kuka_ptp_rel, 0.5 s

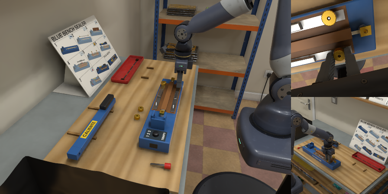R joints 12 25 100 0 55 165, 437 -82 947, 0 0 -100, 5 -100 0, 21. Torso joints 488. Base. Camera 381 759 1408, 20 -82 -54, -97 -25 2

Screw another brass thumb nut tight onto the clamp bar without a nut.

PTP_REL {A1 0.00, A2 0.03, A3 -0.03, A4 -0.03, A5 0.04, A6 1.67}
GRIP(31.4)
